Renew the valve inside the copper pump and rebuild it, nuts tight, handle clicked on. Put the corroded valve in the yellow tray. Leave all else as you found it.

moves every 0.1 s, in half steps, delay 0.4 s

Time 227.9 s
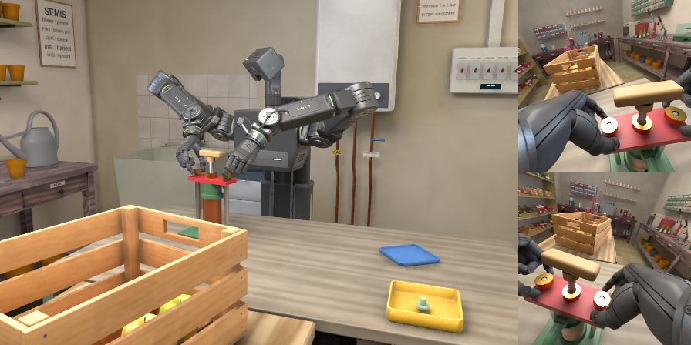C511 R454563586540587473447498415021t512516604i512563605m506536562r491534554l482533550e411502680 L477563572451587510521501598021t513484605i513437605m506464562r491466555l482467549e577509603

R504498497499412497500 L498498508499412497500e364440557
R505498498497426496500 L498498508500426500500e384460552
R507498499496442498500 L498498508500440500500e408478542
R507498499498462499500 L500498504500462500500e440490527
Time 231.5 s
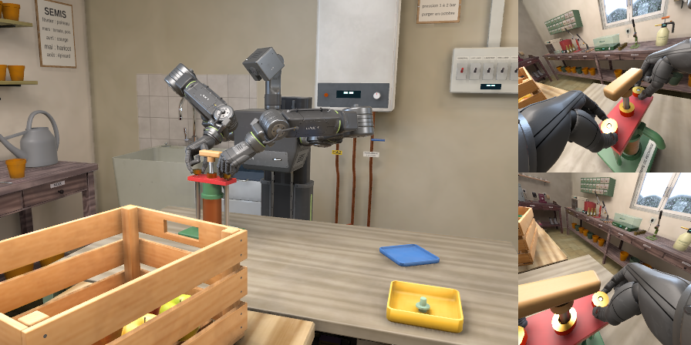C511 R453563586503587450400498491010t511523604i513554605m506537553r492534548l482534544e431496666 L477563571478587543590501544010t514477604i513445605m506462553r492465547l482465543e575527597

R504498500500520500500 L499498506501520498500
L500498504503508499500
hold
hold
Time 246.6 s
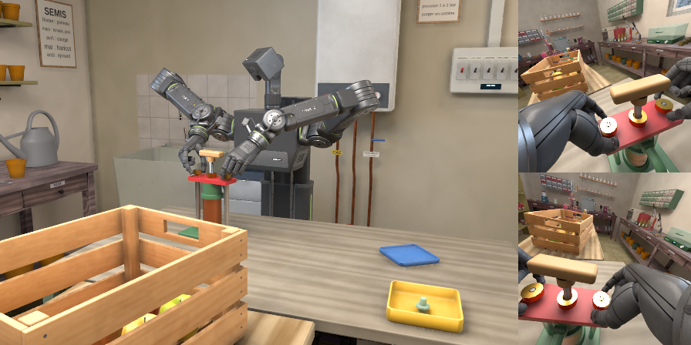C511 R453563586534587464430498429020t512517604i513562605m506537561r492534552l482533548e416499676 L477563572455587520541501591021t513483604i512437605m505463562r492466554l482467550e579509604

R497498494498408499500 L497498510500404500500e383460520
R499498493499408497500 L498500508500406500500e371454534
R503498495499410497500 L498500508500410500500e370456545
R505498498497424496500 L498498508499424497500e385466546
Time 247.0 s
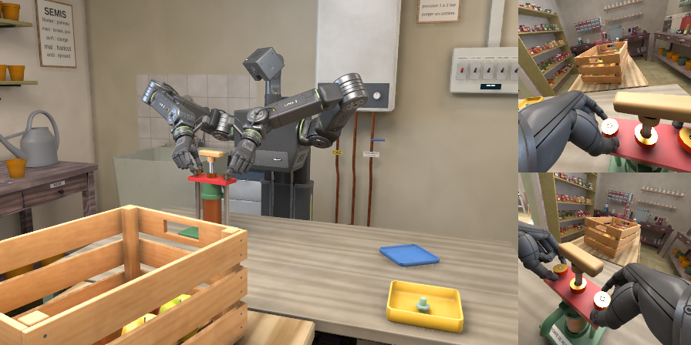C511 R453563585548587491484498401020t513516604i513562605m506536562r492534555l482533550e404514680 L477563572451587489481502598021t513483604i512437605m505463562r492466555l482467550e566503605

R506498501496440498500 L498498508501440498500e406478541
R506498501498462499500 L499498506501460498500e438490528
R504498500500480500500
hold
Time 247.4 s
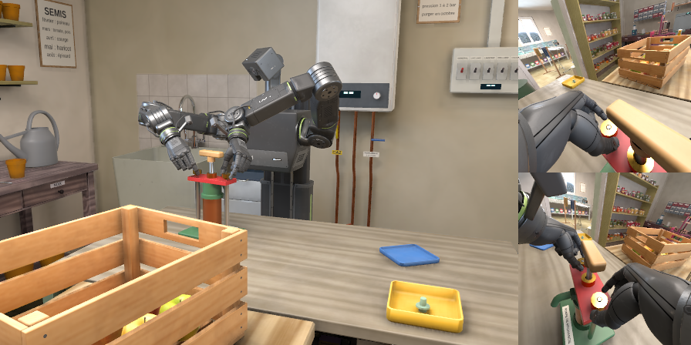C511 R453563585547587517535499406021t513516604i513562605m506536562r492534555l482533550e404530671 L477563572463586466434502575021t513483604i512437605m505463562r492466555l482467550e546495612

hold
hold
Li500502500
Rt500504500i500496500 Lt500496500i500506500e492496507
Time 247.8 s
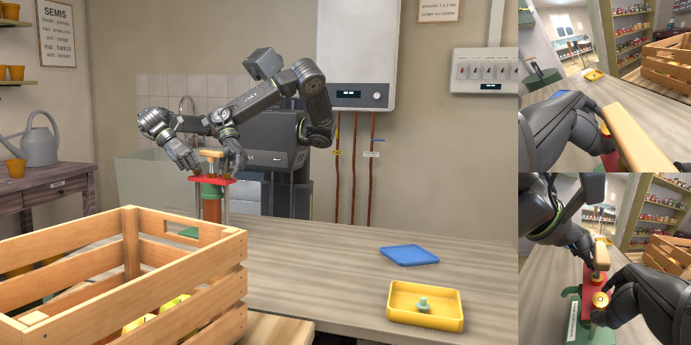C511 R453563585544586524551498414021t513516604i513562605m506536562r492534556l482533550e407533667 L477563572470587460422502563021t513483604i512437605m505463562r492466555l482467550e538493616

hold
R501500503499502502500i500496500 L502498501500502500500i500506500
R501498503500506500500t500503500i500496500 L504498502500506500500t500501500i501506500
R504498502500510500500t500498500i500496500 L504498500500510500500t500501500i501502499
R503498504500520500500i500498500 L504498502499520502500t500495499i501506498m500500499
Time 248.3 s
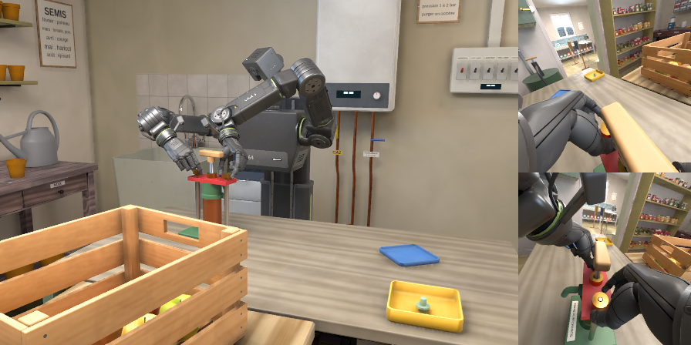C511 R453563585544586524551498414020t513517604i513562605m506536562r492534556l482533550e407533667 L477563572470587460422502562019t513483604i512439605m505463562r492466555l482467550e538493616

R502500505500532500500t500504499i500496499 L502498501499532502500t500489498i501511497m500500497r500500498l501500498
R499500506499552502500t501511498i501492497m500500498r500500498l500500498 L504498500500552500500t501486497i502513496
R501498507500568500500t501514497i502488496m500500497l501500498 L505498498500568500500i502513496m500500497r500500498
R503498508499582502500r500500497e487418554 L505498498500582500500i502513496m500500497r500500498l501500498e615540450
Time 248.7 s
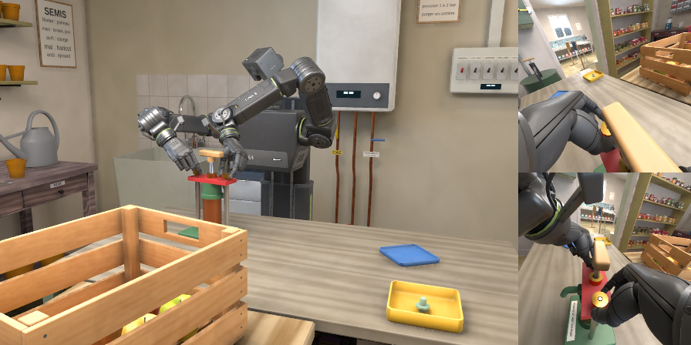C511 R453563585545586522547498412016t513518604i513557605m506536562r492534556l482533550e406532668 L477563572469587462424502565016t513482604i513444605m505463563r492466555l482467550e539492616

R504496509498588499500t501512498m500500497l501500498 L506498497500590500500r500500498e635576433
R506496510498590499500m500500497r500500498e533376531 L506498494499590502500t500490498i502514496m500500497r500500498l500500498e634590439
R506498510501588498500r500500498l500500498e541400513 L506498494499590502500r500500498l500500498
R506498510501590498500t503512497i501490497m500500497r500500498l500500498e544430494 L503498495499590502500
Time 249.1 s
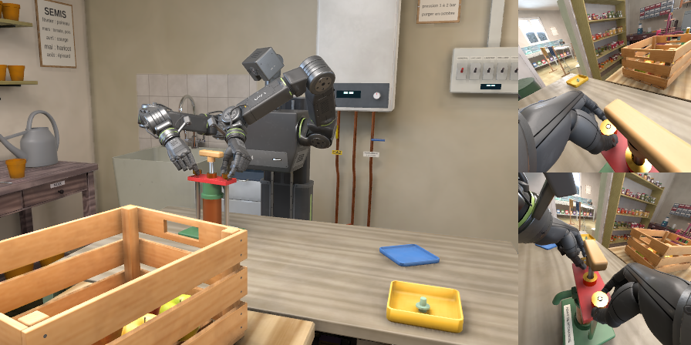C511 R453563585548587510523498403012t513521604i513554604m506536561r492534554l482533549e402528674 L477563572460587471444502583012t513479604i513445605m505463560r492466553l483467548e548491614

R504498509500592500500e547452475 L502498496500592500500m500500498r500500498l500500498e572558484
R505496507497596501500m500500497r500500498l500500498e557462460 L500498496502594501500
R506496506497596501500e569466446 L500498496501594503500i501513496m500500498r500500498l500499499
R509496505499598502500e581470436 L498498495501594503500
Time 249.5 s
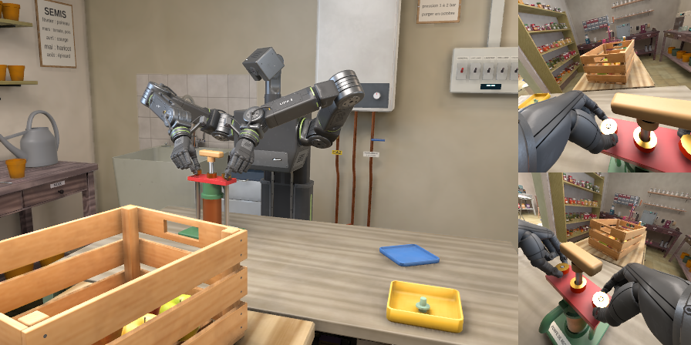C511 R453563586546587482465499406010t511523604i514555604m506536557r492534551l483533546e407506681 L477563572451587499500502600011t514478604i513445605m506463556r492466551l483467546e573505605

R509496505499598502500t503510498i501488497m500501499r499501498l500501499e599468432 L496498495501594503500
R509498505501598503500e607476430 L495498497501596503500i503514496m500499499r500499499l500499499
R510498503501596503500e623476434 L496498500503598504500
R510498503502592501500e633478441 L495498502503594504500
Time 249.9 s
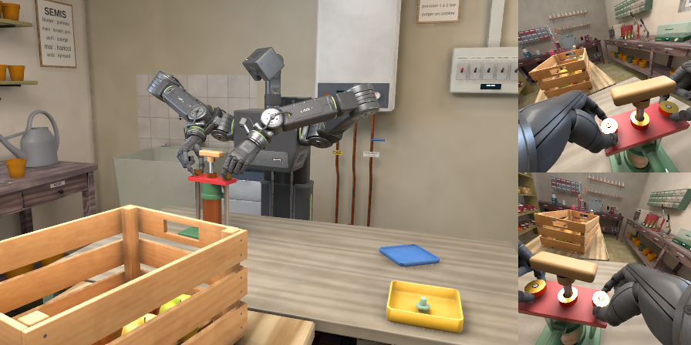C511 R453563586532587462425498434010t512523604i513555605m506536554r492534550l482533544e414501677 L477563571457588522547501588011t514477604i513445605m506463554r492466549l482467544e579512603

R510498503502588501500t504512497r500501499l500501499e637484450 L495498504503588504500
R510498503500574500500e626492463 L494498506503574504500t498491497r499499499l500499500
R508498502500560500500e610500472 L496498507502558501500
R508498502500538500500e575502483 L498498508502538501500
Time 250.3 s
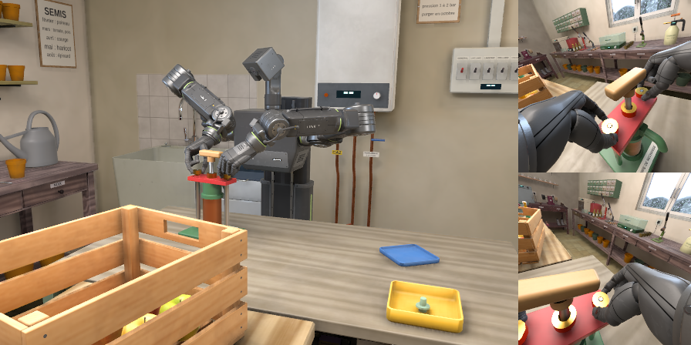C511 R453563586506586450401498485011t512522604i513554605m506537553r491535548l482534543e431496666 L477563571475588541587501550011t514477604i514445605m506462553r492465548l482466543e575527597

hold
L502498505
Lt502492498i501515495
hold
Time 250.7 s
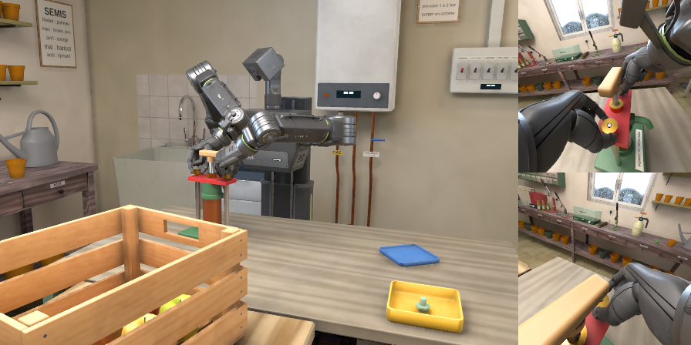C511 R453563586483586453405498530011t512522604i513554605m506537553r491536547l482535543e453493660 L476563571495587549600502505010t513476604i514444605m506462553r491464547l482465543e560533594

R504498502 L501498503500500500500i501514496
hold
hold
hold
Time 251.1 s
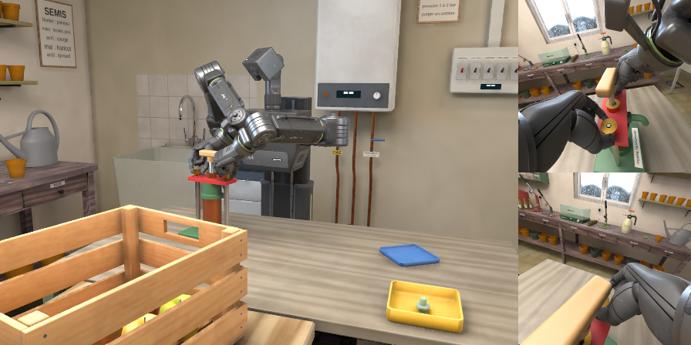C511 R453563586479586454408498538011t512522604i513554605m506537553r491536547l482535543e458493659 L476563571499587550600503497010t512476603i514444605m506462553r491464547l482465543e557533594

L501498503500500500500i502515495
hold
hold
hold
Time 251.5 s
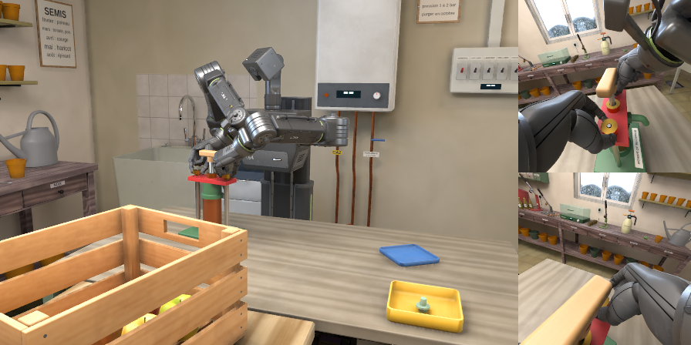C511 R454563586479587455408498538011t512523604i513555605m506537553r491536547l482535543e458493658 L476563571499587550600503497011t512477604i513445605m506462553r491464547l482465543e557533594

hold
Rt502506499i501494499 L503498504501498498500t500495499i501508498
Rt500501500i500499500 L504498505t500499500i500501500
R503498504500496500500t500499500i500501500 L504498505501494498500t500501500i500499500
R501498503500490500500t500498500i500501500e481502501 L504498505501488498500t500502500i500499500
R500500504500478500500t500497500i500501500e465500506 L503498504500478500500t500503500i500499500
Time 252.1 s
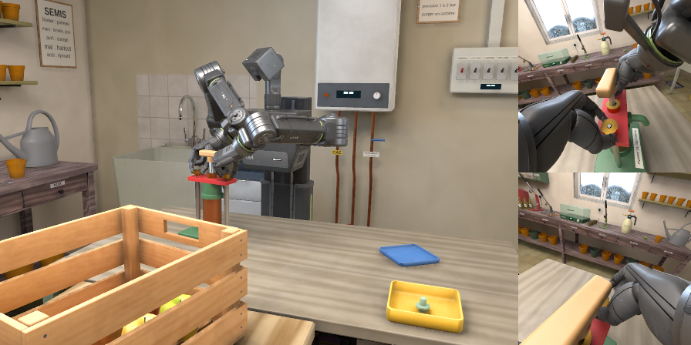C511 R454563586479587455408498538011t512523604i513555605m506537553r491536547l482535543e458493658 L476563571499587549600503496011t513477604i513445605m506462553r491464547l482465543e556533594

R498500504500466500500t500497500i500501500e444500511 L503498504500466500500t500503500i500499500
R496500503500448500500t500496500i500504499m500499503r500499502l500499502e427496523 L504498505500448500500t500503500i500498499
R495498502500432500500i500505499m500499506r500498505e410496534 L504498505500432500500i500497499
R492498503501418498500t500497500m500499506r500500504l500499505e391500544 L506498506500418500500
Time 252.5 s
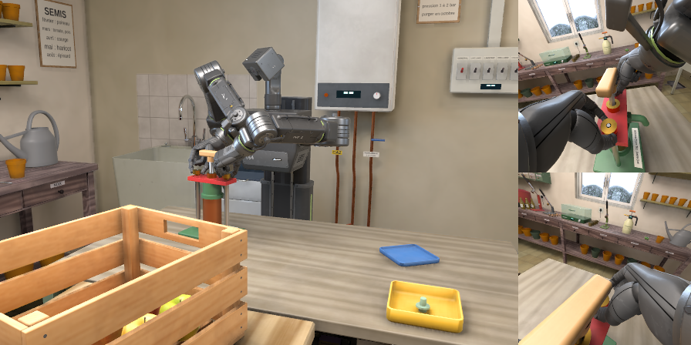C511 R454563586481587454406497535014t512521604i512558606m506537553r491536547l482535543e455493659 L477563571498587550600502501014t512478604i512442606m506462553r491464547l482465543e559533594

R494498503501410498500i500502500m500500505r500500502e364526548 L505498507500410500500
R491498504498406499500m500500504r500500502e359542552 L505498507500406500500t500501500m500501504r500502502l500500502
R490498502498406499500 L504498509499406502500t500502501m500502506r500502505l500502504
R489498499498406499500l501500501 L504496509499408502500i500500501m500502506r500501504l501503504e506408535
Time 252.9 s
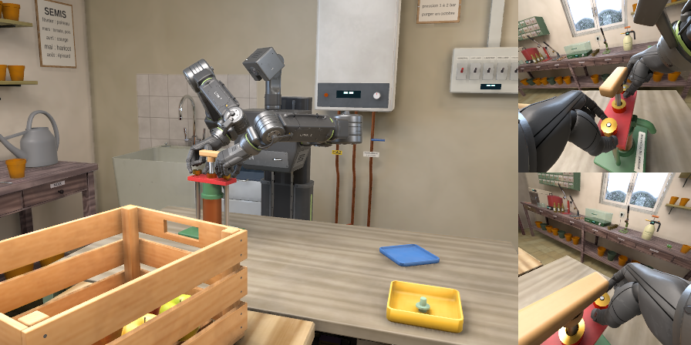C511 R454563586493587451400497509018t512518604i512561605m506536556r492535549l482534544e446492662 L477563571485587548596502527018t512481604i512440605m506462553r491464547l482465543e569531595

R494498499498408499500r500500502l501500501 L505496512500410500500m500500505r500500503l501502504e486426527
R494500499500408500500l500500501 L504496509502408501500m500499504r500500502l500500502
R495500497500406500500r500500502l500500501e433558533 L501496507499404502500l500500502
R494500494501406498500l500500501 L499496506497404501500r500500502
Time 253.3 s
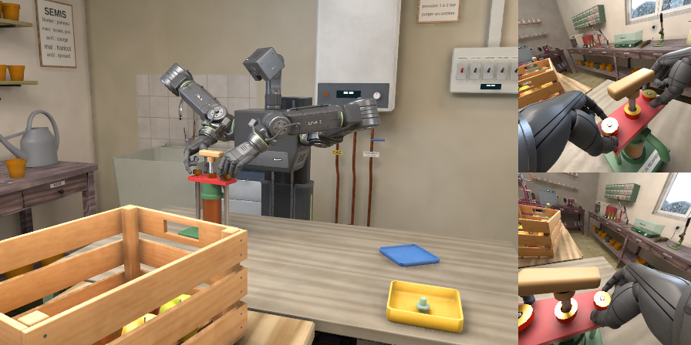C511 R454563586523587456414498450021t512516604i512563605m506536562r492534553l481533548e419498674 L477563571461587530563502578019t512483604i512438605m506464557r491466550l481466546e580514602

R495496493497408496500 L497496505497406501500
R496496491497408496500 L496498507498406499500r500500502l501500501e394460512
R497496492496408498500 L498500508500404500500e379454524
R501498494499408497500 L497500510501406498500e366442544
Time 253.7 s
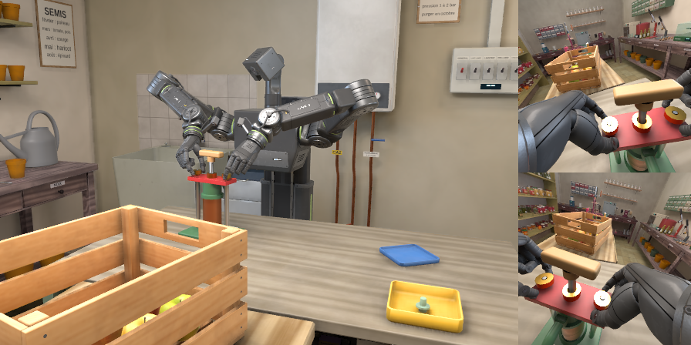C511 R454563586540587473447498415021t512516604i512563605m506536562r492534554l482533549e410503680 L478563572451587509520501598020t512484605i512438606m506463562r491466553l482467548e577508604

R504498497499412497500 L497498510499412497500r500500501e364446557
R505498498499424497500 L498496508499426497500e382462553
R506498501496442498500 L499496506498440499500e408480542
R506498501498464499500 L500498504500462500500
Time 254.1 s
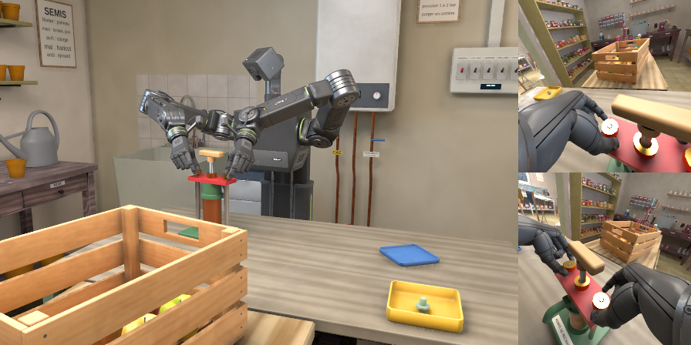C511 R453563585549587499499499400021t512516604i512563605m506536562r492534555l482533549e402520678 L477563572454587481465502594021t512484605i512438606m506463562r491466555l482467550e561500606

R504500500498482499500
hold
L501500503
hold
